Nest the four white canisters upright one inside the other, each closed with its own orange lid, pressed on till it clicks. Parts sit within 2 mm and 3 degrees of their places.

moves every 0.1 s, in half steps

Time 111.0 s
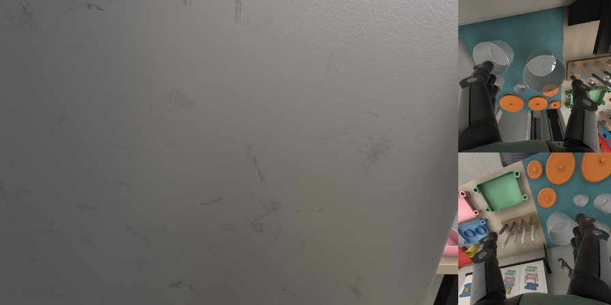C521 R500519413500600500402500517127t500425645i523574647m500574647r477574647e563410389 L468541463500600499599500483126t500576645i523426647m500426647r477426647e417442417

R503498497 L501498496
hold
B500499500
L499498497 B501498500
L497498497 B501498500
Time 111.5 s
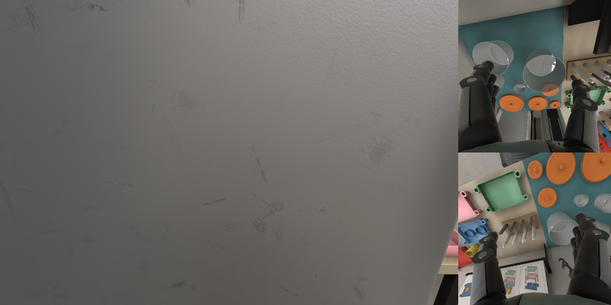C521 R501519413500600500402500517127t500425645i523574647m500574647r477574647e563410389 L468541463500600499599500483126t500576645i523426647m500426647r477426647e417442417

L497498497 B501497500
L495498496 B501496501
L493496496 B501495501
L491496495 B502494500
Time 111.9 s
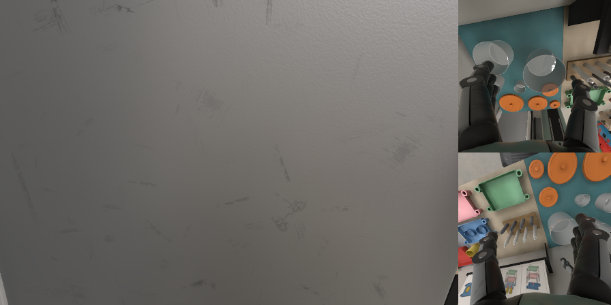C521 R503519413500600500402500517127t500425645i523574647m500574647r477574647e565410389 L468541463500600499599500483126t500576645i523426647m500426647r477426647e417442417

L489498496 B502494500
L489498496 B502493501
R501500498 L489498496 B502492501
L487498496 B503492501
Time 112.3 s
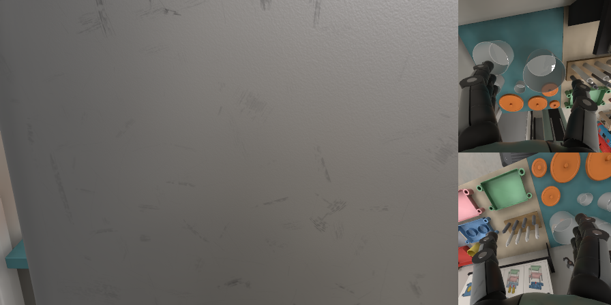C521 R506519414500600500401500517127t500425645i523574647m500574647r477574647e568410389 L468541463500600499599500483126t500576645i523426647m500426647r477426647e418442416

L485498495 B503492501
L483498495 B503490501
L483498495500502500500 B503489501
L483498495 B503489501
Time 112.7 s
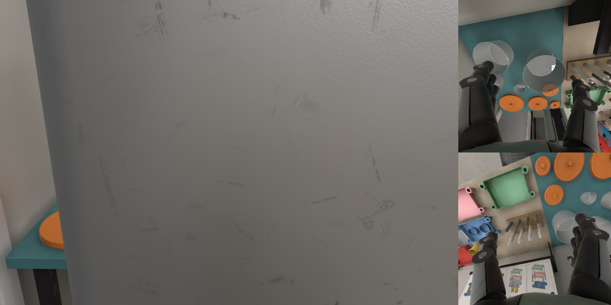C521 R510519414500600500401500517127t500425645i523574647m500574647r477574647e572410390 L468541463500600499598500483126t500576645i523426647m500426647r477426647e419442415

L481498494 B504489501
L478498495 B504488501
L478498495 B504487501
L478498495 B504487501
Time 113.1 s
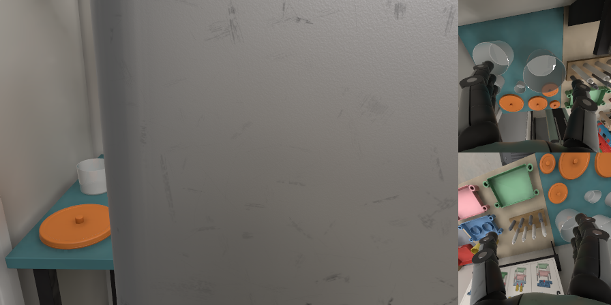C521 R515519415500600500401500517127t500425645i523574647m500574647r477574647e577410391 L468541463500600499599500483126t500576645i523426647m500426647r477426647e421442414

L478496495 B504486501
L477496495 B504486501
L475498494 B504485501
L475498494 B505485501
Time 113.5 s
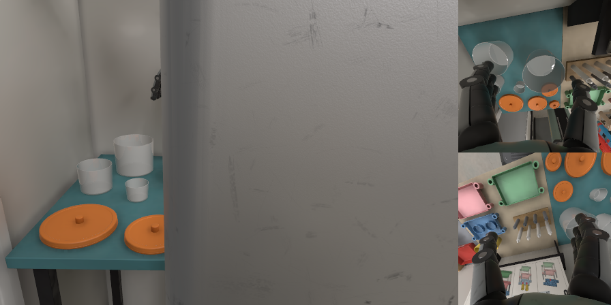C521 R521519416500600500401500516127t500425645i523574647m500574647r477574647e583410392 L468541463500600499599500483126t500576645i523426647m500426647r477426647e423442412

L473498494500502500500 B505484502
L473498494 B505484502
L473498494 B505485501
L471498493 B505484501
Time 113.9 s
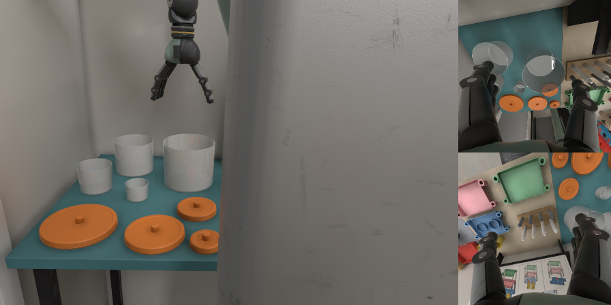C521 R528519417500600500401500516127t500425645i523574647m500574647r477574647e590410394 L469541463500600499598499483126t500576645i523426647m500426647r477426647e425442410

L472498495 B505484502
L472498495 B505483502
L472496495 B505483501
L470498495501502503500 B505483501
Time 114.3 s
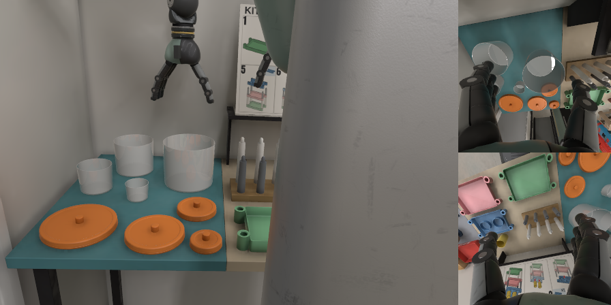C521 R535519418500600500401500515127t500425645i523574647m500574647r477574647e597410395 L469541463500600499599500483126t500576645i523426647m500426647r477426647e428443408

L473498494 B505483502
L471498493 B505483502
L471498493 B505484502
L471498493e490496491 B505484501
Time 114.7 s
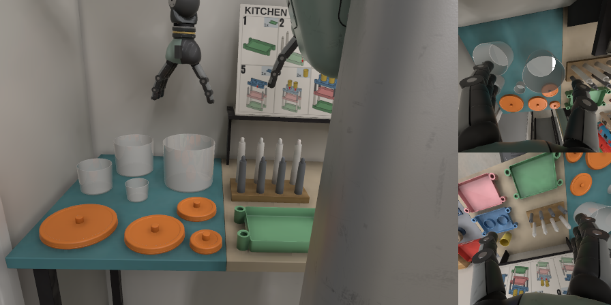C521 R542519419500600500401500515127t500425645i523574647m500574647r477574647e604410396 L469541463499600499598500483126t500576645i523426647m500426647r477426647e432443405

L468498494 B505483501
L472496495 B505483502
L475496494 B505483502
L475496494500502500500 B505484501
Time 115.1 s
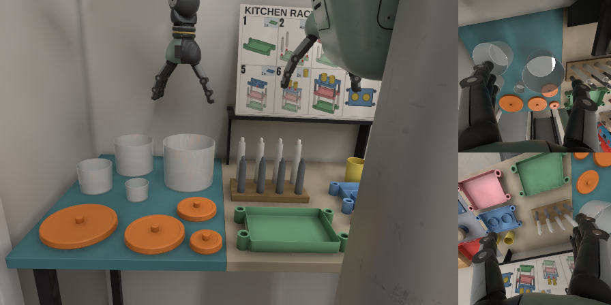C521 R549519420500600500401500514127t500425645i523574647m500574647r477574647e611410398 L469541463500600499599500483126t500576645i523426647m500426647r477426647e436443403

L473498494 B505485501
L471498493 B505485501
L471498493 B505484502
L477498495 B504485502
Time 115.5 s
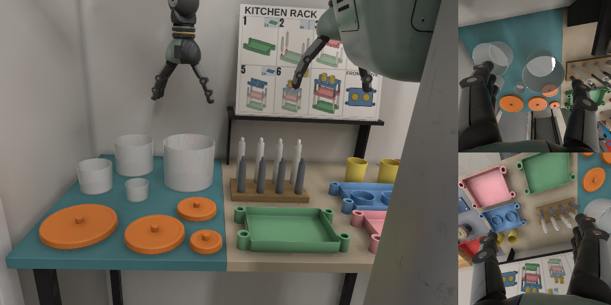C521 R555519421500600500401500514127t500425645i523574647m500574647r477574647e618410399 L469541463500600499598500483126t500576645i523426647m500426647r477426647e440443401

L477498495 B504485501
L477496495 B504486501
L477496495 B505486501
L478498495 B504487501
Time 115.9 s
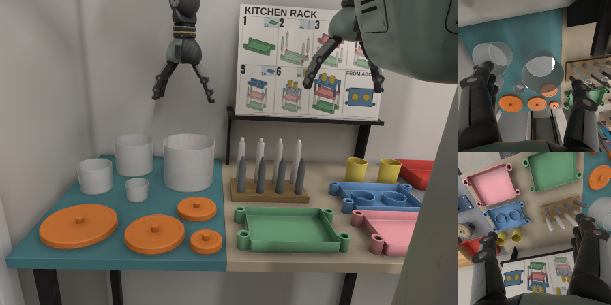C521 R561519422500600500401500514127t500425645i523574647m500574647r477574647e624410400 L470541464500600499599500483126t500576645i523426647m500426647r477426647e444444399

L478500495 B504487501
L478498495500502500500 B504488502
L481496494 B504488501
L483498495 B503489501
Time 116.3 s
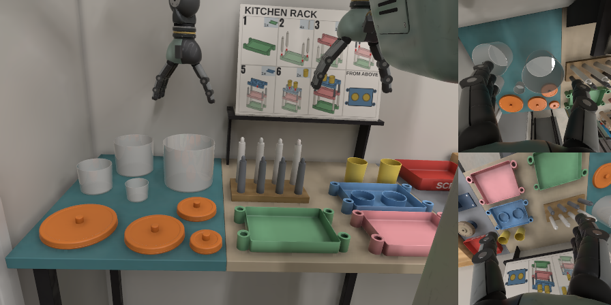C521 R566519423500600500401500513127t500425645i523574647m500574647r477574647e629410401 L470541464500600499598500482126t500576645i523426647m500426647r477426647e447445398

L483498495 B503490501
L483498495 B503490501
L485498495 B503491501
L487498496 B503492501
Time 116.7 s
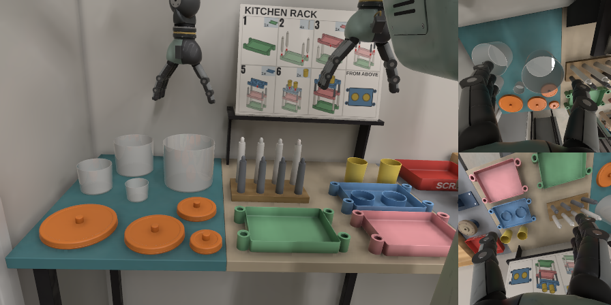C521 R570519424500600500401500513127t500425645i523574647m500574647r477574647e633410402 L470541464500600499598500483126t500576645i523426647m500426647r477426647e450445397

L487496496 B502492501
L489496496 B502492500
L491496495 B502493500
L493498496 B502495501
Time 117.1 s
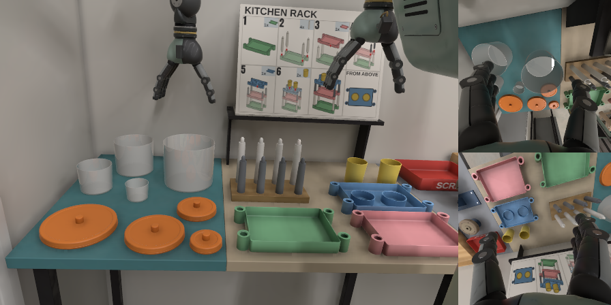C521 R573519424500600500401500513127t500425645i523574647m500574647r477574647e637410403 L470541464500600499599500483126t500576645i523426647m500426647r477426647e453445396

L493498496 B501495501
L493498496 B501496500
L495498496 B501497500
B501498500
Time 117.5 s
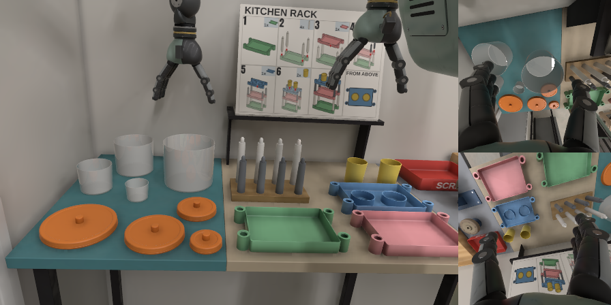C521 R574519424500600500401500513127t500425645i523574647m500574647r477574647e638410403 L470541464500600499599500483126t500576645i523426647m500426647r477426647e454446396

L499498497 B501498500
hold
hold
hold
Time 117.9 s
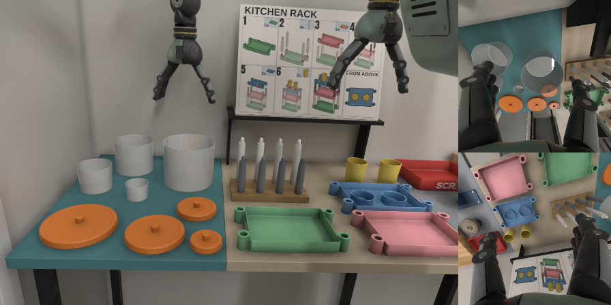C521 R575519425500600500401500513127t500425645i523574647m500574647r477574647e639410403 L470541464500600499599500483126t500576645i523426647m500426647r477426647e455446396

hold
Li500499500r500499500
Li500492496r500492496
Li500484492r500484492
